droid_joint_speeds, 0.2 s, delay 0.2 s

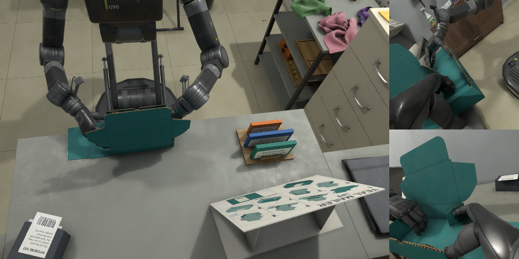R joints 11 19 -10 108 58 -47 22, 492 -83 841, 12 82 -56, 98 0 21, 89, tips 16 -4 125, 22 99 126, 4 102 125, -13 103 122, -27 99 105. L joints 45 22 -31 88 68 -90 -52, 488 99 817, 2 0 -100, -3 100 0, 72, tips 15 -3 124, 20 -91 125, 4 -89 125, -13 -91 122, -27 -92 108. Torso joints 256. Base. Camera 1074 30 1800, -49 16 -86, 16 98 9

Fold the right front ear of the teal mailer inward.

[-0.01, 0.11, 0.09, -0.04, 0.17, -0.04, -0.07, 0.00, -0.010, 0.007, -0.001, -0.006, 0.004, -0.005, 0.000, 0.000, 0.000, 0.000, 0.000, 0.000, 0.000, 0.000, 0.000, 0.00, 0.00, 0.00, 0.00, 0.00, 0.00, 0.00, 0.21, 0.000, 0.000, 0.000, 0.000, 0.000, 0.000, 0.001, -0.006, -0.001, 0.000, 0.000, 0.000, 0.000, 0.000, 0.000, 0.000, 0.000, 0.000, 0.00]
